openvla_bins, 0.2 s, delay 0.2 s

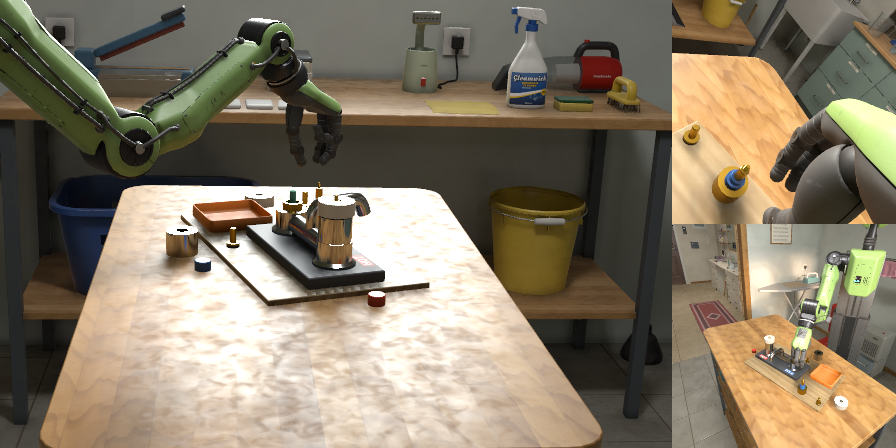R -41 -109 1824, -3 96 28, 77 -16 62, 22, tips 15 29 123, 24 66 125, 6 66 125, -10 41 65. Base. Camera 547, 4 -96 -28

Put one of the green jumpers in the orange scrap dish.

121 140 110 127 139 131 30 128 127 129 128 129 129 128 129 129 128 128 129 128 128 128
